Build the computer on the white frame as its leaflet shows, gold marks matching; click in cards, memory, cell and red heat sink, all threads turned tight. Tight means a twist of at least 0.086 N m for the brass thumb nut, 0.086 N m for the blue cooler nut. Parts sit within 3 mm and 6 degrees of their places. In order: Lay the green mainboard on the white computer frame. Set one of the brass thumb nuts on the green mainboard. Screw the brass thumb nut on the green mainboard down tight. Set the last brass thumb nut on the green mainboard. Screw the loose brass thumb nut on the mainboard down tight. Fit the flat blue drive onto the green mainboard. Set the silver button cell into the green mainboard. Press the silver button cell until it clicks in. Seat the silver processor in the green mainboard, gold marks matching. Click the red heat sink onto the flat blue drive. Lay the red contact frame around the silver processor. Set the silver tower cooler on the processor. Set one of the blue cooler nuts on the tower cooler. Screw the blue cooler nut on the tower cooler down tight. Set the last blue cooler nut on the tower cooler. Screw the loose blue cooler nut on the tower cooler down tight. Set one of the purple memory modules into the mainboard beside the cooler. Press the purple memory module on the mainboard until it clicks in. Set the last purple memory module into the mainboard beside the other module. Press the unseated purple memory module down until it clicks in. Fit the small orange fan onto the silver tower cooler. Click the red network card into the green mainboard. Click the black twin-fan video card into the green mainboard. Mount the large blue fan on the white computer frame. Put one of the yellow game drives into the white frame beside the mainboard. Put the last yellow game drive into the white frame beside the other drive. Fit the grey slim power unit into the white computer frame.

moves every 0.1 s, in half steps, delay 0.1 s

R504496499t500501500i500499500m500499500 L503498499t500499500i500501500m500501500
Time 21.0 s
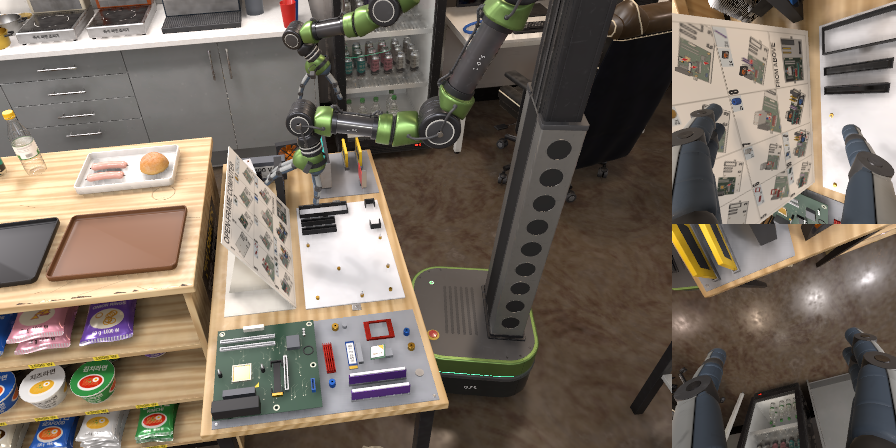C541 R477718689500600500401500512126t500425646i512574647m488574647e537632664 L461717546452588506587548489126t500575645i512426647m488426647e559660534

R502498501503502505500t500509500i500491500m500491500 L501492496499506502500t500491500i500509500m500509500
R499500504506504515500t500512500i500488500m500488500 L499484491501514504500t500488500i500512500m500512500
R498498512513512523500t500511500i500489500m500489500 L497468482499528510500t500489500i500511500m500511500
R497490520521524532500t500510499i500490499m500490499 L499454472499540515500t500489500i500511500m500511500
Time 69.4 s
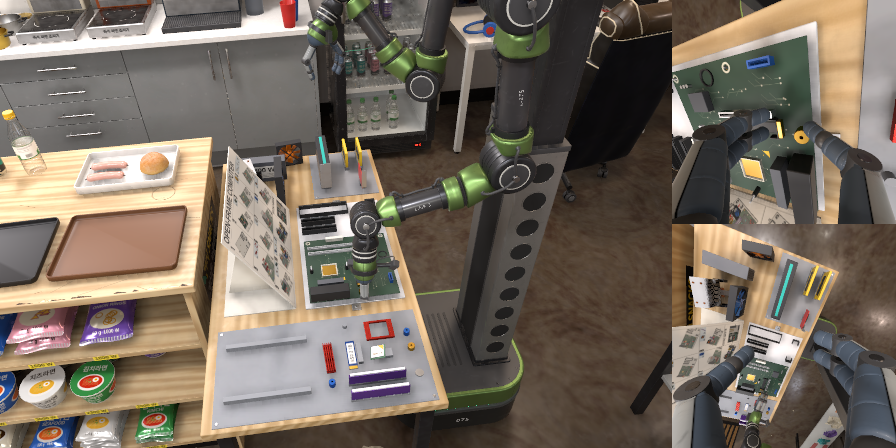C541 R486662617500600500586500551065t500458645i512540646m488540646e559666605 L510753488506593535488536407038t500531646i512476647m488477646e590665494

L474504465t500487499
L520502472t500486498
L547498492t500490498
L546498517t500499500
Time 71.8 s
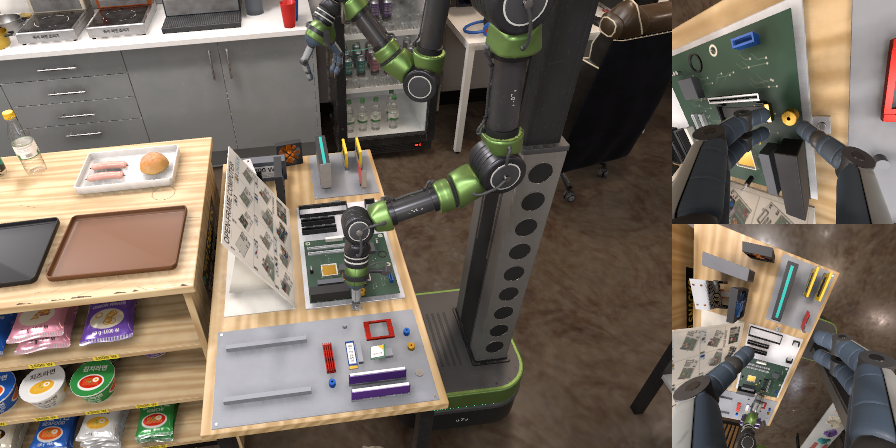C541 R484663618500600500586500550065t500458645i512540646m488540646e559666605 L506754485505593537487537408028t500521645i512476647m488477646e586666494

L523498531t500503501
L494498536
L476500532
L460500520
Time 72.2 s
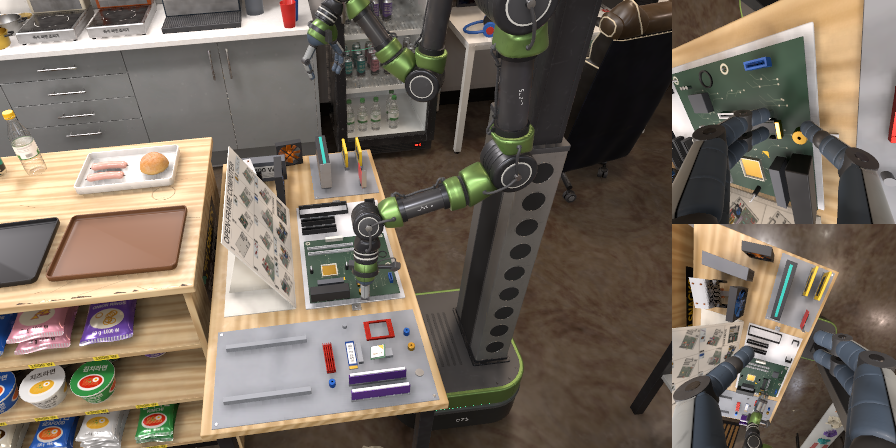C541 R486662617500600500586500550065t500458645i512540646m488540646e559666605 L511754488505593536487537408035t500528646i512476647m488477646e591665495

L449502506t500494499
L452502482t500492499
L470504465t500489499
L518504471t500487498
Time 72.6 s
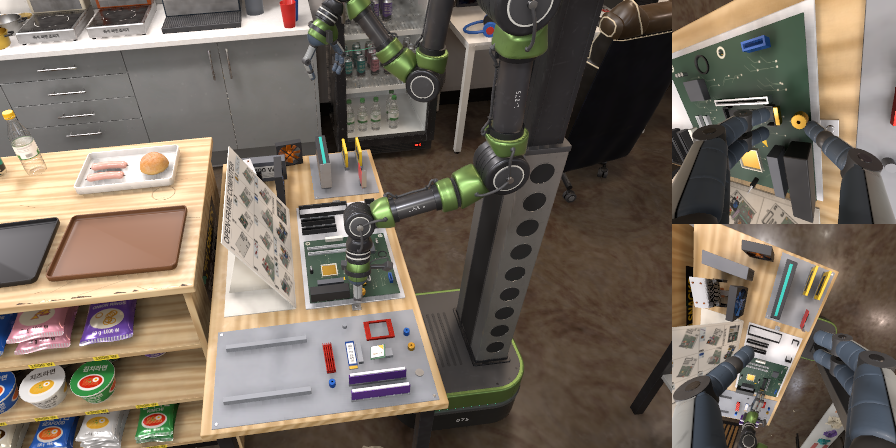C541 R486662617500600500586500550065t500458645i512540646m488540646e559666605 L506753487505593536487536408036t500529646i512476647m488477646e586666494

L547500492t500496499
L544498515t500502500
L523498531
L495500535t500501500
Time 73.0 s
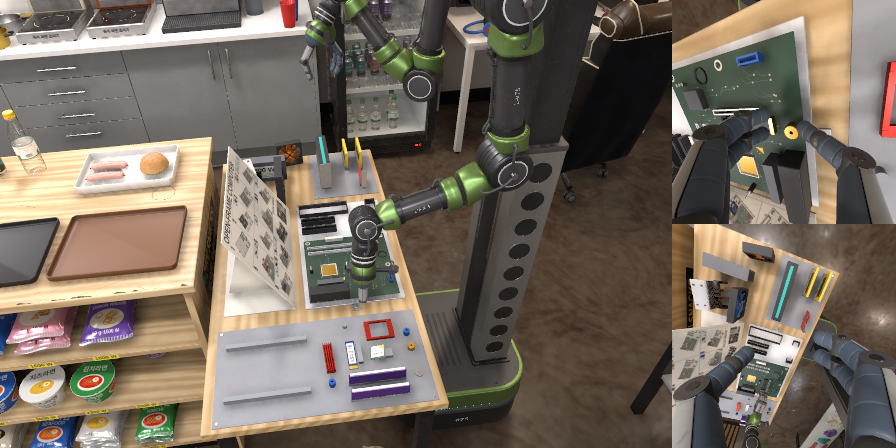C541 R485662618500600500586500550065t500458645i512540646m488540646e559666605 L510754486505593537487537408031t500524645i512476647m488477646e590665495

L477500530t500499500
L460500520
L451502507t500494500
L454502483t500492500
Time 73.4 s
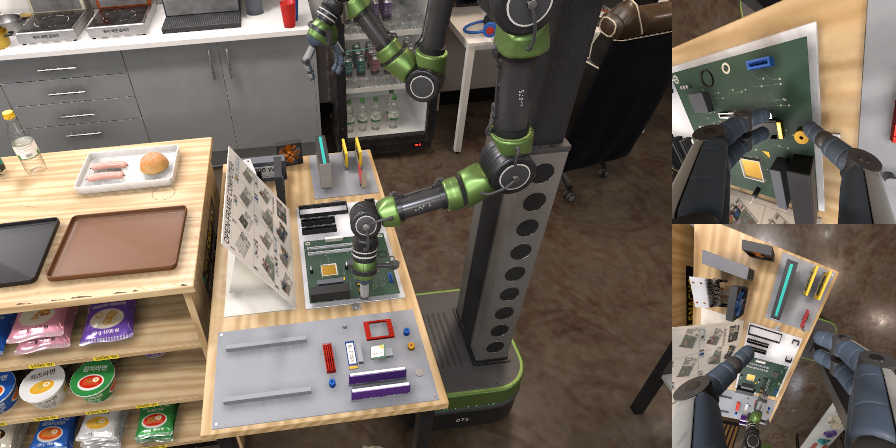C541 R486662617500600500586500551065t500458645i512540646m488540646e559666605 L511754488506593536488536407037t500530646i512476647m488477646e590665494

L467504466t500489499
L493502465t500487498
L500498477t500491498
Lt500500499
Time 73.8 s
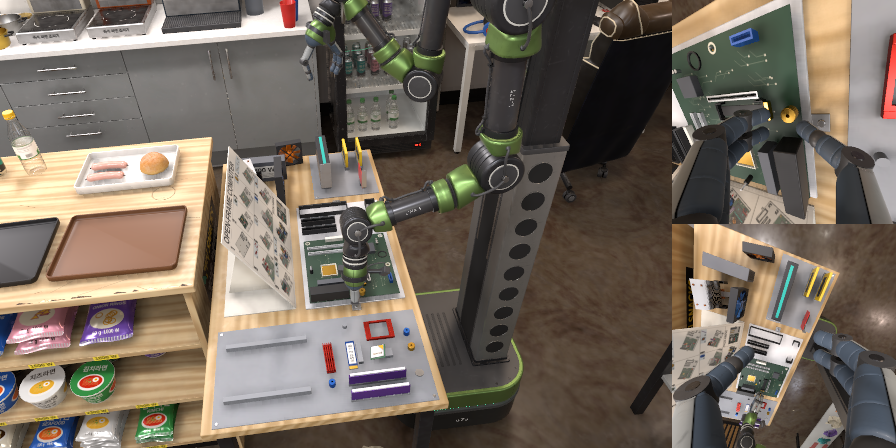C541 R484663618500600500586500550065t500458645i512540646m488540646e559666605 L505754484505593537487537408028t500521645i512476647m488477646e585666494

Lt500504500
Lt500504501
hold
hold
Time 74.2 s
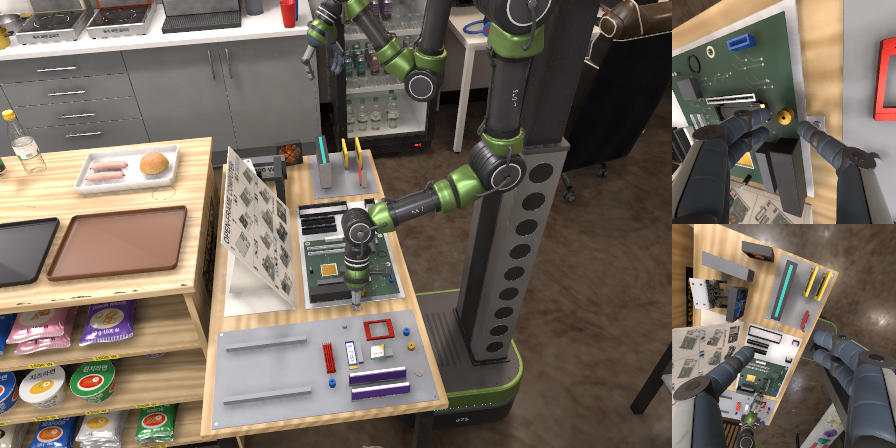C541 R485662618500600500586500550065t500458645i512540646m488540646e559666605 L506754483505593537486537408030t500523645i512476647m488477646e585666494

L526500507
L547500515
L544500527
L519498535
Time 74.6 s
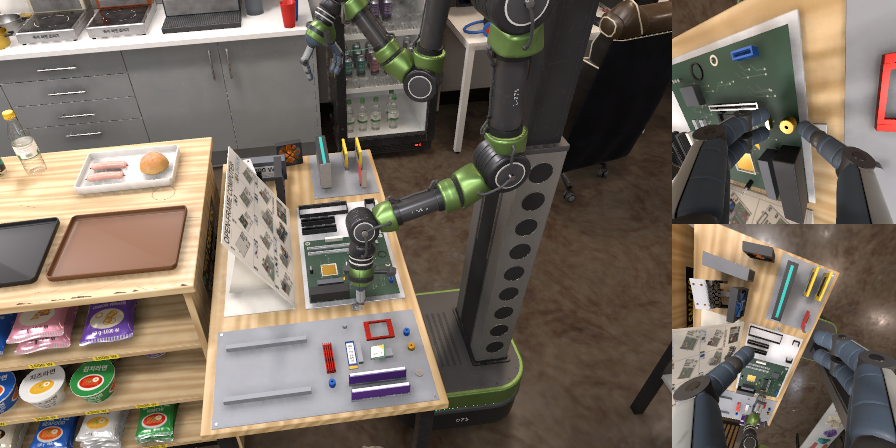C541 R485662618500600500586500550065t500458645i512540646m488540646e559666605 L510754485505593537487537408030t500524646i512476647m488477646e588665495

L492498535
L477500530
L462500519
L451502507t500494499
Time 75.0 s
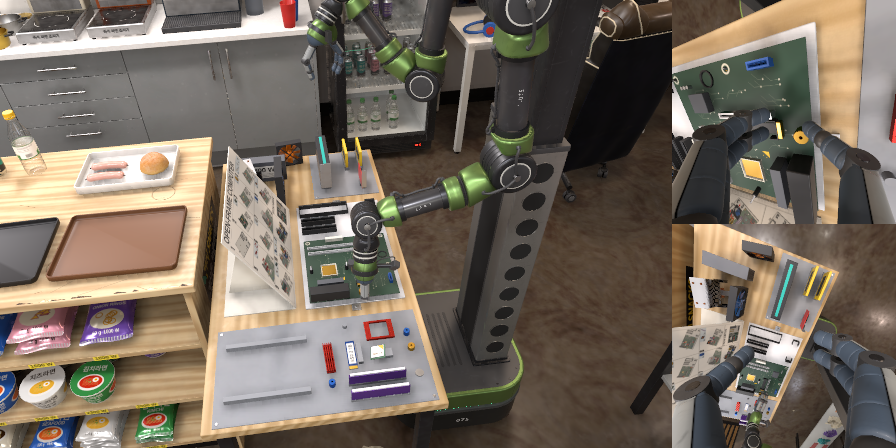C541 R486662617500600500586500551065t500458645i512540646m488540646e559666605 L511753488506593536488536408036t500530646i512476647m488477646e590665494

L454502483t500492499
L467502466t500490499
L515504472t500488498
L546500490t500495499
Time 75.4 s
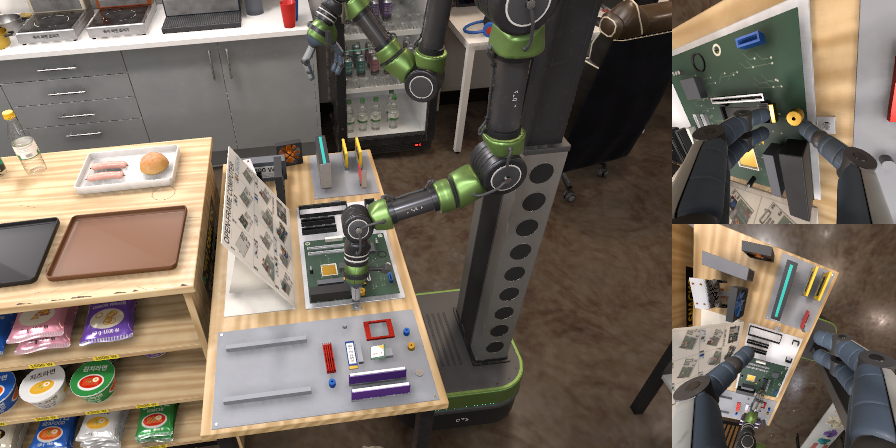C541 R485662618500600500586500550065t500458645i512540646m488540646e559666605 L505754485505593537487537408030t500523645i512476647m488477646e585666494

L544498515t500501500
L523498531t500503500
L497500536t500502500
L477500533
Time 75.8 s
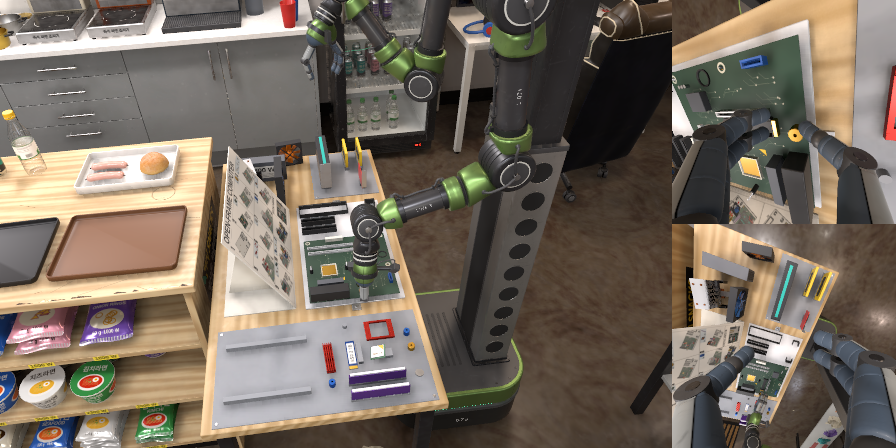C541 R485662618500600500586500550065t500458645i512540646m488540646e559666605 L511754487504593536486537408033t500526646i512476647m488477646e591665495

L461500521t500496500
L453502508t500493500
L457502483t500490499
L483504466t500486498
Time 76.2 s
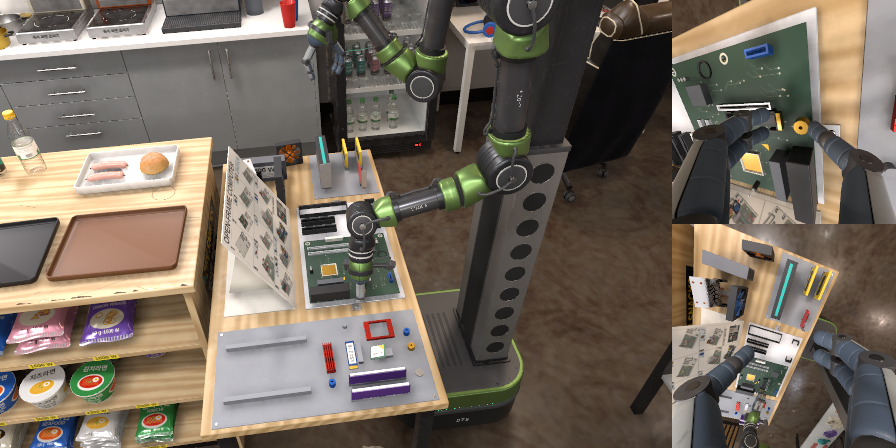C541 R486662617500600500586500550065t500458645i512540646m488540646e559666605 L507753488504593536487536408041t500534647i512476647m488477646e588665494

L521502470t500486498
L547500492t500490498
L544498515t500499500
L521498531t500503500
